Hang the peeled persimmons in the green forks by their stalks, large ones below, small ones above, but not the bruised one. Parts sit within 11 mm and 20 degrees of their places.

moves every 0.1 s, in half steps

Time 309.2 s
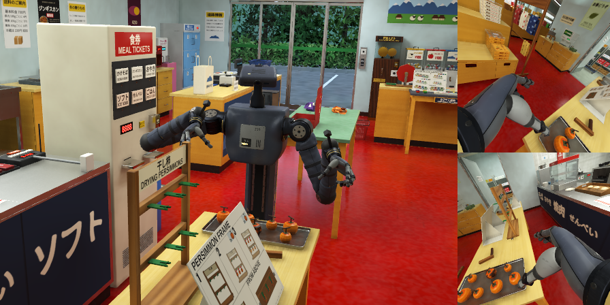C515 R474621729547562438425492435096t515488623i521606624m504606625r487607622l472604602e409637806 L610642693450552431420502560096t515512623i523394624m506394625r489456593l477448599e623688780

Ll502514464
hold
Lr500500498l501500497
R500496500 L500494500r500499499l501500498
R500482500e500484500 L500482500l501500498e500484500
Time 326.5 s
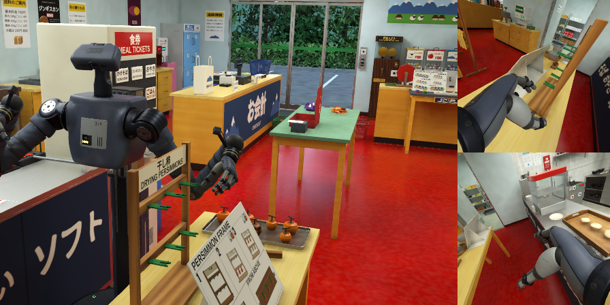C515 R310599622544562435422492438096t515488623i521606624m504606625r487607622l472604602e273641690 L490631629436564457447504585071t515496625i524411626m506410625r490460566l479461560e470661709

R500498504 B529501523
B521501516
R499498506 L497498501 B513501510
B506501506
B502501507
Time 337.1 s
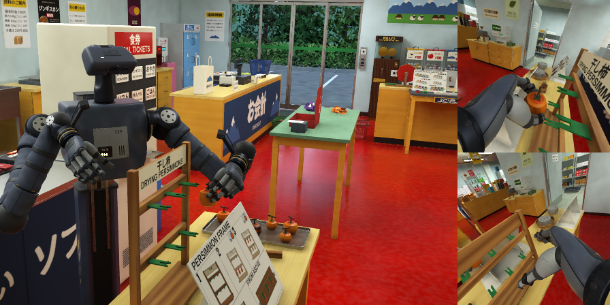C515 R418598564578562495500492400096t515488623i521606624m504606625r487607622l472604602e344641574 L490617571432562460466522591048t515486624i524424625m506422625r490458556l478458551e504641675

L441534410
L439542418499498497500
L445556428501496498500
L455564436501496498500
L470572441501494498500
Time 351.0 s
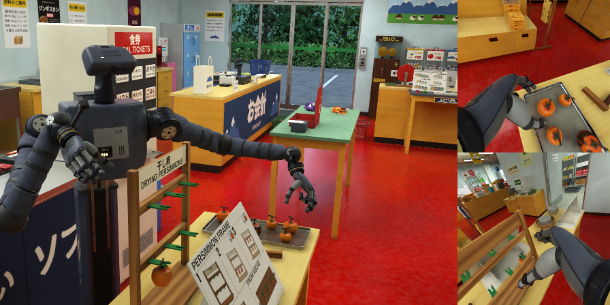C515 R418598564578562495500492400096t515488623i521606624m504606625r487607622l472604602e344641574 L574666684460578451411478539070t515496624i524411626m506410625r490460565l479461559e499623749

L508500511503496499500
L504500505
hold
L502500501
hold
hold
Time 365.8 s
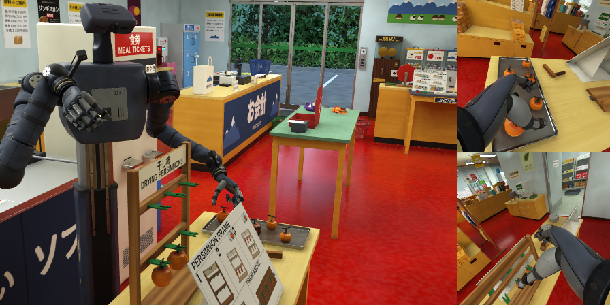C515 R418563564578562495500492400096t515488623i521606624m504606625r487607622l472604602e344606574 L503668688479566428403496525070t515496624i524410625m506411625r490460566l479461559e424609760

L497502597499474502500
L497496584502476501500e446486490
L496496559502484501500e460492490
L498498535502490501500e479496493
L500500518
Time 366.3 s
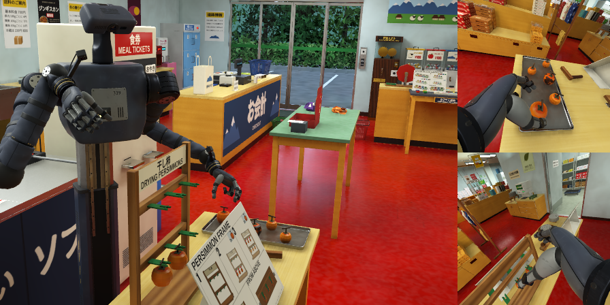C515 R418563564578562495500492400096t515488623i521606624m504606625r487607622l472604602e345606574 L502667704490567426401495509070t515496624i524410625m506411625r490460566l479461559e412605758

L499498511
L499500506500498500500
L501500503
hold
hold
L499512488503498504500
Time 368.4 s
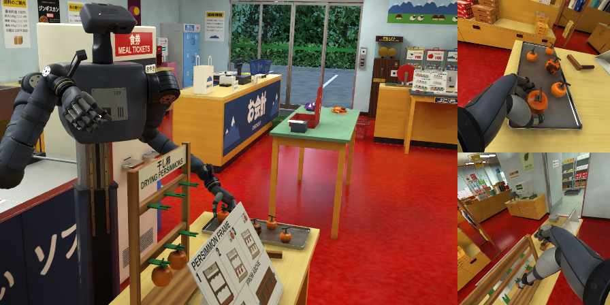C515 R418563564578562495500492400096t515488623i521606624m504606625r487607622l472604602e345606574 L502685697490569429401490504050t516486624i523421625m506420625r490460561l479461555e415613753

L500466500r500500497l500500498
L499450493500504500500
L498442483500508500500m500509498r500499497l500500498
L495446466500514500500
L493456449499520502500
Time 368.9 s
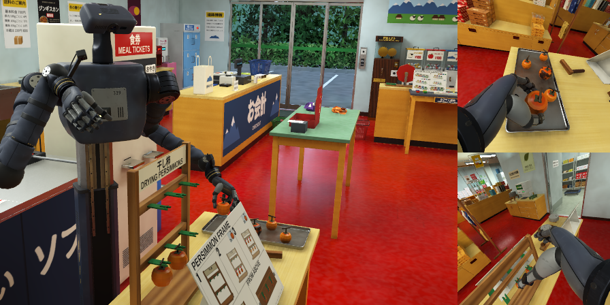C515 R418563564578562495500492400096t515488623i521606624m504606625r487607622l472604602e344606574 L501673693486570430401490510050t515486624i523421625m506421625r491459557l479460552e416607759

L491466435499524502500r499499499l500499499
L490470427500528500500
L491474414500534500500
L492480403498538499500r500499499l500499499
L493486397498538499500
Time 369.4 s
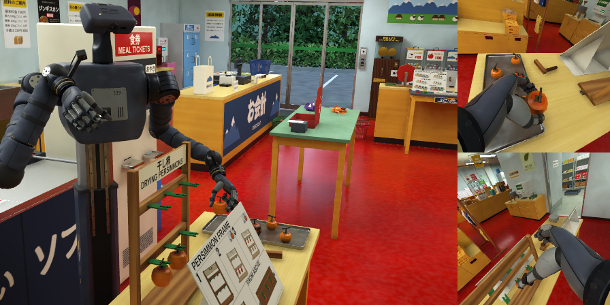C515 R418563564578562495500492400096t515488623i521606624m504606625r487607622l472604602e344606574 L498666672467569436408490537050t515486624i523421625m506421625r490458557l478459551e430611760

L493488397500538500500
L492490394500538500500
L490492393500538500500
L491494392500538500500
L492492390500538500500
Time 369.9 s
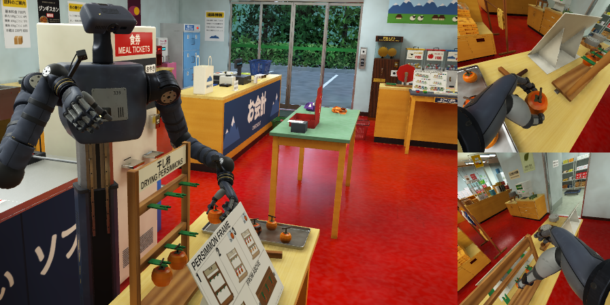C515 R418563564578562495500492400096t515488623i521606624m504606625r487607622l472604602e345606574 L495664645447569452426490567050t515486624i523421625m506421625r490458556l478459551e455621749

L490492389500538500500
L489494386500538500500e581530400
L488494385500538500500e572526388
L486494384500536500500
L485494386500536500500
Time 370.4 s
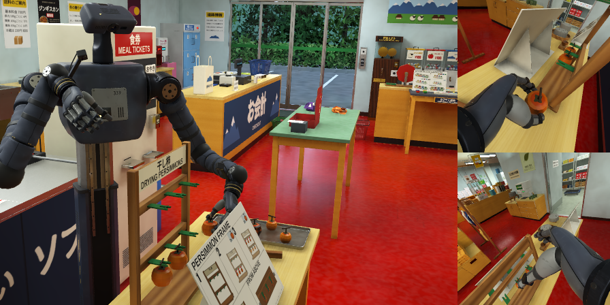C515 R418563564578562495500492400096t515488623i521606624m504606625r487607622l472604602e345606574 L491662615433569473454489588050t515486624i523421625m506421625r490458556l478459551e477628721

L485494386498534499500
L482494391498532499500
L480494399500530500500
L482494418500524500500
L483494437498518499500
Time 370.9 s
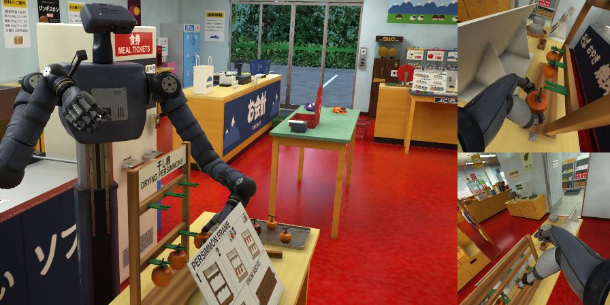C515 R418563564578562495500492400096t515488623i521606624m504606625r487607622l472604602e345606574 L486661589428569494481489598050t515486624i523421625m506421625r490458556l478459551e486626689

L487498460499512497500
L491498475499508497500
L496498487
L496498491
L498500495500500500500
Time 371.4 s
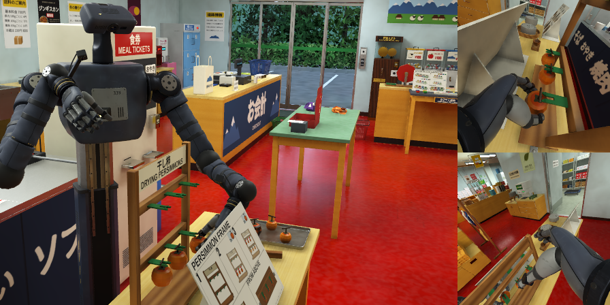C515 R418563564578562495500492400096t515488623i521606624m504606625r487607622l472604602e344606574 L484661582428570498488490599050t515486624i523421625m506421625r490458556l478459551e486624680

L499500497
hold
L500498500
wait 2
L492498503t502482497r500499500
L484498505
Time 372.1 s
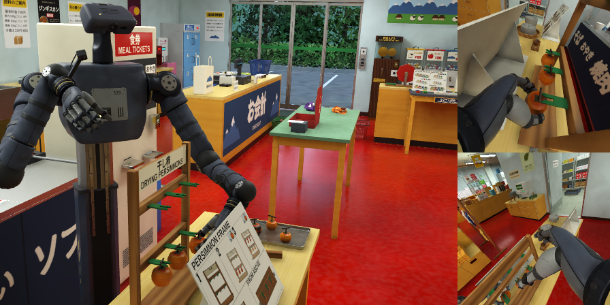C515 R418563564578562495500492400096t515488623i521606624m504606625r487607622l472604602e344606574 L483661582428570499488490599050t515486624i523421625m506421625r490458556l478459551e485624680

L480498508499500502500
L480498508
L480500508
L484504505
L489508503
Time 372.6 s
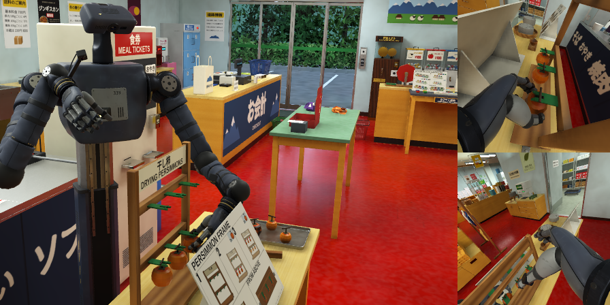C515 R418563564578562495500492400096t515488623i521606624m504606625r487607622l472604602e344606574 L478661584428569498488490599050t515486624i523421625m506421625r490457556l478459551e483626683

L496510500
hold
L500502500
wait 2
Lt500491499i500504499m500504499
Lt499500500i500501500m500501500
Lt500502500i500498500m500498500
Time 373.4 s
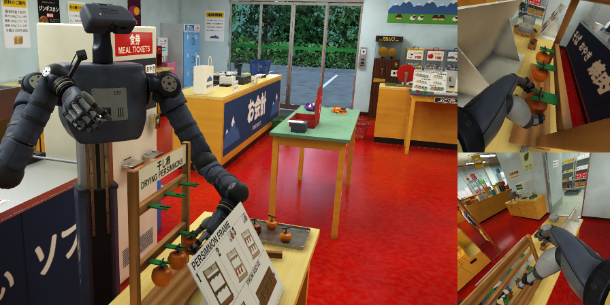C515 R418563564578562495500492400096t515488623i521606624m504606625r487607622l472604602e344606574 L478663584428569498488490599052t515487624i524421625m506420625r490457556l478459551e483627683

Lt500503500i500497500m500497500
Lt500503500i500496500m500496500
Lt500506500i500493500m500493500r500501502l500501501
Li500495500m500495500r500500504l500502505
Lr500501504
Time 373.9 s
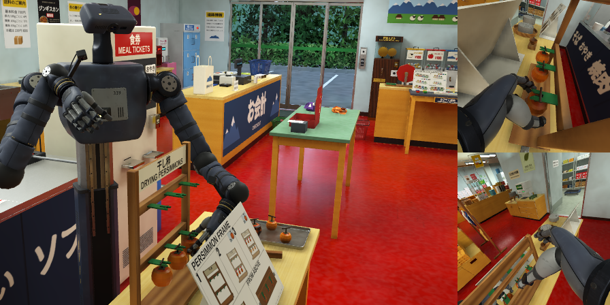C515 R418563564578562495500492400096t515488623i521606624m504606625r487607622l472604602e344606574 L478663584428569498488490599065t516494624i524413625m506413625r490457559l478460553e483627683

Lt500501500i500499500r500502506
Lr500502505
L507496504r500500503l501500502
L521490507498498499500r500500502
L537482515498494499500r500500502
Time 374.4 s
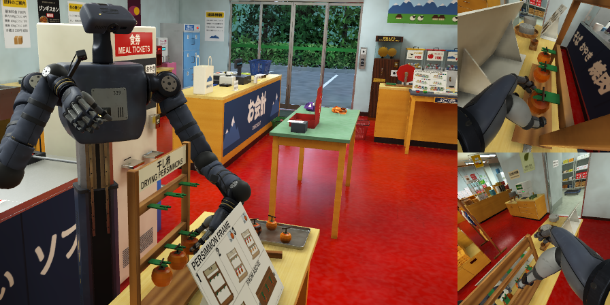C515 R418563564578562495500492400096t515488623i521606624m504606625r487607622l472604602e344606574 L481661585428569497487491599066t515494624i524413625m506413625r490459564l479461557e484626683

L550476526500492500500l500500502
L560474540500492500500
L571474558500490500500l500500502
L573476572500486500500t500498500i500501500m500501500
L573478581500482500500t500493500i500503500m500503500r500500499l501500500
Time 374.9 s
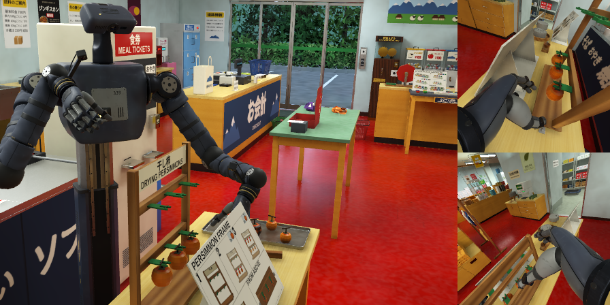C515 R418563564578562495500492400096t515488623i521606624m504606625r487607622l472604602e344606574 L498655598429570489476491597065t515493624i524413625m506413625r490459566l479461559e490624695

L569482588500482500500t500496500i500504500r500501500l501500500
L567488591501480498500t500496500i500503500
L565494592501478498500t500490499i500506500m500506499r500500498l500500498
L561500595500476500500t500498500i500501500m500501500r499500500l499500500
L557504598500476500500t499502500m500501500r500500501l500500501
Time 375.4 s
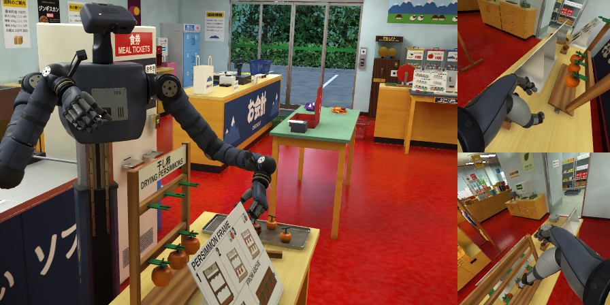C515 R418563564578562495500492400096t515488623i521606624m504606625r487607622l472604602e344606574 L516653622434570475457491590051t516484624i524419625m506418625r490460565l479461558e490620717

L554508600501474498500
L552510599501472498500r500500501
L551514601500472500500t500501500
L549518600500472500500
L547520601501470498500
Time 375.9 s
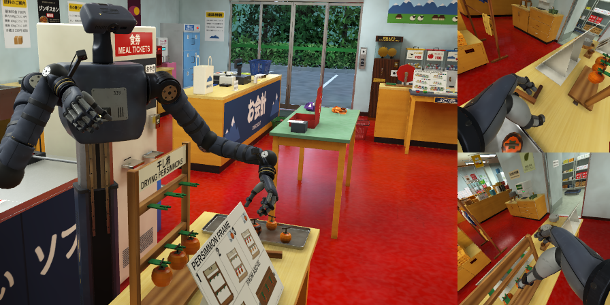C515 R418563564578562495500492400096t515488623i521606624m504606625r487607622l472604602e344606574 L529656646442571460437492577057t515489624i524417625m506417625r490460566l479461560e483617737

L547520601501468498500
L547522601501468498500
L545524600500468500500
L545524600498468499500
L545524600499468497500
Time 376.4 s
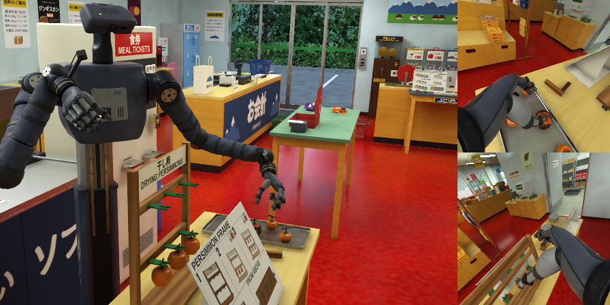C515 R418563564578562495500492400096t515488623i521606624m504606625r487607622l472604602e344606574 L542661673457571445417493555057t515489624i524417625m506417625r490460566l479461560e472617746

L545526600501468498500
L541524594501470498500
L537522585501472498500
L531516566501478498500
L520510544500484500500
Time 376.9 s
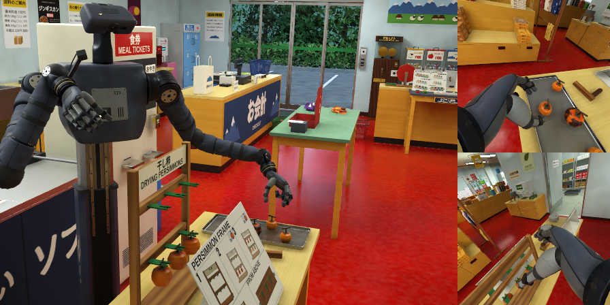C515 R418563564578562495500492400096t515488623i521606624m504606625r487607622l472604602e344606574 L554667697475572435405494531057t515489624i524417625m506417625r490460566l479461560e467617749

L510506523500490500500
L505504512
L503502506
hold
hold
hold
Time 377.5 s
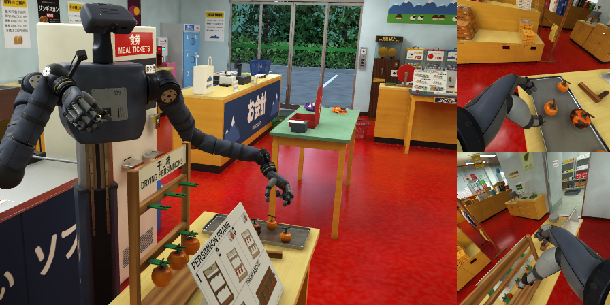C515 R418563564578562495500492400096t515488623i521606624m504606625r487607622l472604602e344606574 L555668699477572435404494528057t515489624i524417625m506417625r490460566l479461560e466617749

L497508489
L491518475
L485530459
L484538449
L484540453
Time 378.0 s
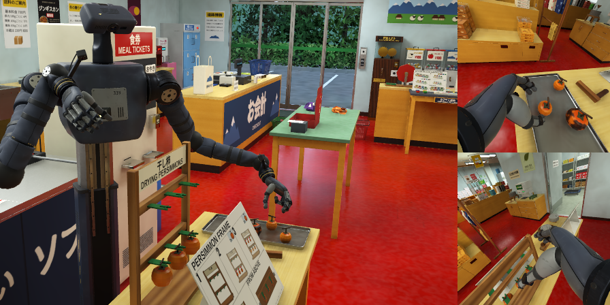C515 R418563564578562495500492400096t515488623i521606624m504606625r487607622l472604602e344606574 L552674691477572435404494528057t515489624i524417625m506417625r490460566l479461560e465621745

L487540464
L492542473
L492542480t500495500i500504500m500504500
L494538486t500488500i500512500m500512500
L496530491t500488500i500512500
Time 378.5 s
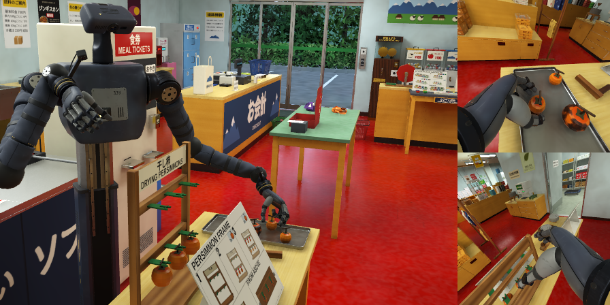C515 R418563564578562495500492400096t515488623i521606624m504606625r487607622l472604602e345606574 L550685684477572435404494528049t515485624i524421625m506421625r490460566l479461560e465625739

L497518494t500489500i500511500m500511500
Lt500497500i499500500m500500499r500500499l500500499
Lt501490498i499502499m500501499r500500497l500500497
Lt501484496i499506498m500503498
Lr500500497
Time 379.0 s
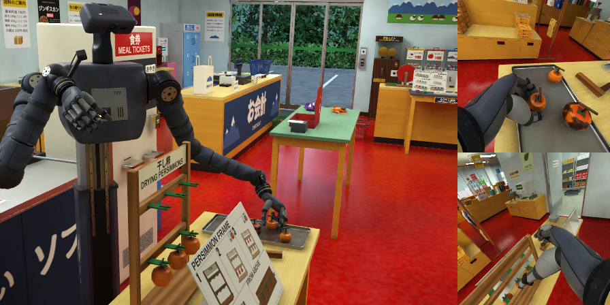C515 R418563564578562495500492400096t515488623i521606624m504606625r487607622l472604602e344606574 L549687684477572435404494528037t516478624i524426625m506427625r490460564l479461558e465626737

Lt500487497i499510498m500507498r500500497l501499497
L502498501t500491498i499509499m500506499
L502484501r500500497
L500464500t500490498i499508499r500500497l500500498
L500440500t501489498i499507499m500504499l500500498
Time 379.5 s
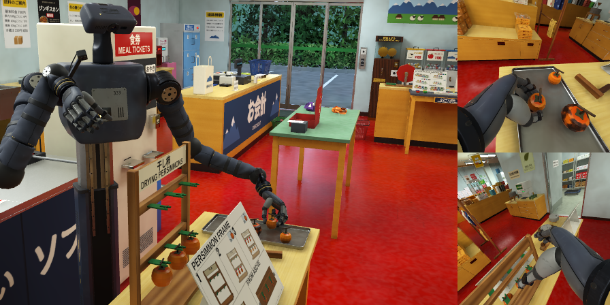C515 R418563564578562495500492400096t515488623i521606624m504606625r487607622l472604602e344606574 L550685684477572435404494528036t515479624i524428625m506428625r490460560l479460555e464625739

L499422497
L494408486500504500500t502487498m500505499r500499498l500499498
L486402470500508500500t502485497i499508498m500506498
L478412450500510500500t502483497i499509498m500507498
L473426432500514500500r500499499l500499499
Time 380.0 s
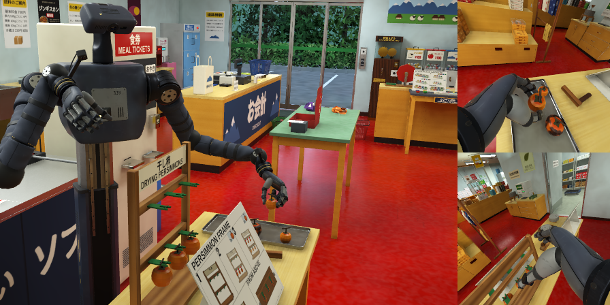C515 R418563564578562495500492400096t515488623i521606624m504606625r487607622l472604602e345606574 L548663680475573436405494531036t515479624i524428625m506428625r490459557l478459552e464618748

L466438419499516502500
L466442414499518502500r499499499
L464444414500518500500
L464444414498518499500
L464444414498518499500r500498499
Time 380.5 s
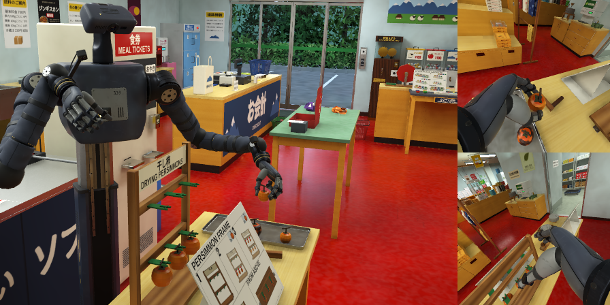C515 R418563564578562495500492400096t515488623i521606624m504606625r487607622l472604602e344606574 L537645656464572441411494546035t515478624i524428625m506428625r490458556l478458551e472616747

L464444414500518500500
L464444414500518500500t502486497i499508498m500505499
L463444415499518502500t502485496i499509498m500506498
L464444414499518502500t502484496
L464446414500518500500m500507498
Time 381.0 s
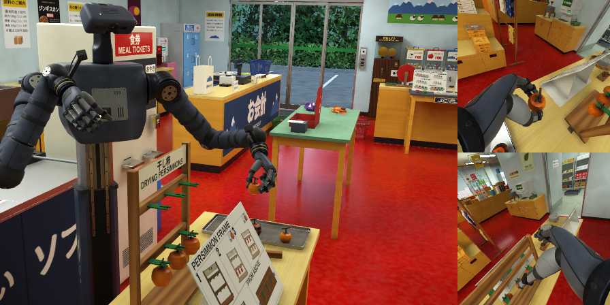C515 R418563564578562495500492400096t515488623i521606624m504606625r487607622l472604602e344606574 L528632635456572447419494559035t515478624i524428625m506428625r490457556l478458551e486614738

L463448411500518500500
L461454410498518499500
L460460407498518499500
L460466405500520500500
L460474403499520502500
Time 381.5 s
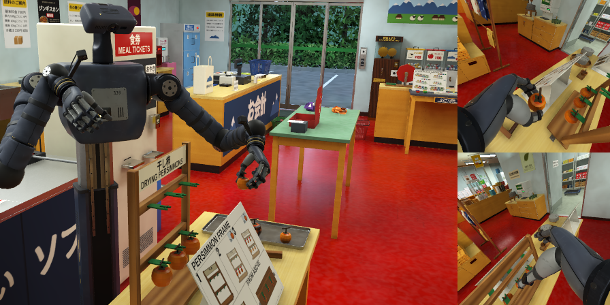C515 R418563564578562495500492400096t515488623i521606624m504606625r487607622l472604602e345606574 L517619609447573457432494573035t515478624i524428625m506428625r490457556l478458551e500612718

L460480400499520502500
L458486399498520499500
L456492398498520499500
L455500400498520499500
L456504398500520500500
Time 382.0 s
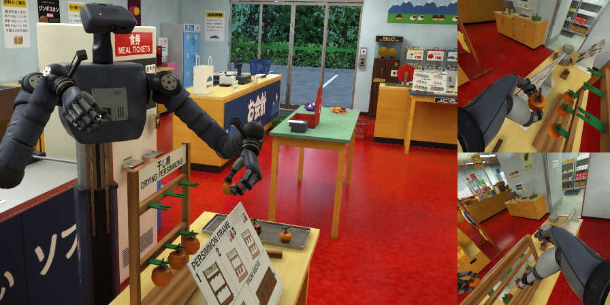C515 R418563564578562495500492400096t515488623i521606624m504606625r487607622l472604602e345606574 L505616582439572467447494585035t515478624i524428625m506428625r490457556l478458551e502612691

L456508398500520500500
L456508398500518500500
L455508400498518499500
L456506398498520499500
L456508398498520499500
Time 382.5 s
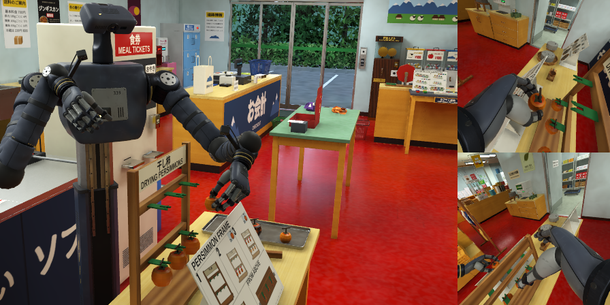C515 R418563564578562495500492400096t515488623i521606624m504606625r487607622l472604602e345606574 L494618556434572479464494593035t515478624i524428625m506428625r490457556l478458551e497606662

L457508401498520499500
L452508410500520500500
L448506423500520500500
L438506445498520499500
L435504469498520499500
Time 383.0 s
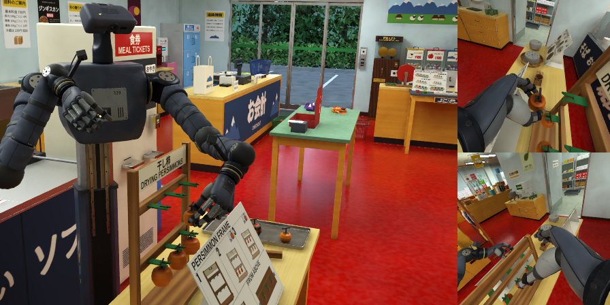C515 R418563564578562495500492400096t515488623i521606624m504606625r487607622l472604602e344606574 L480620535431572493483494598035t515478624i524428625m506428625r490457556l478458551e486592638

L448502487500514500500
L468500497500510500500t502489498i499507499m500504499
L483502502
L490500502
L495500502500502500500
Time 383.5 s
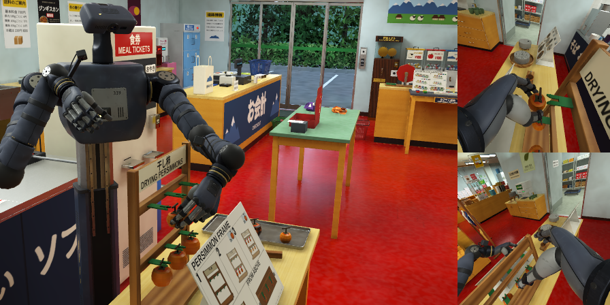C515 R418563564578562495500492400096t515488623i521606624m504606625r487607622l472604602e344606574 L472620533431572498491494599036t515478624i524427625m506428625r490457556l478458551e482590634

hold
hold
hold
L494500503
L486500509499498502500
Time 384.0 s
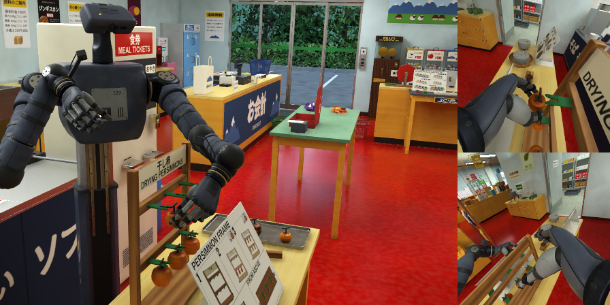C515 R418563564578562495500492400096t515488623i521606624m504606625r487607622l472604602e344606574 L471620534431572499492494600036t515479624i524427625m506428625r490457556l478458551e482591634

L481500510
L479500509499500502500
L478498507
L480500508
L483502507
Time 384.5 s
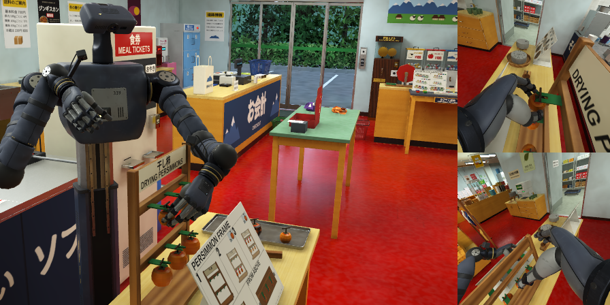C515 R418563564578562495500492400096t515488623i521606624m504606625r487607622l472604602e344606574 L465620536430572498492495600036t515479624i524427625m506428625r490457556l478458551e482597638

L486506506
L489508503
L493508501
hold
L499502502
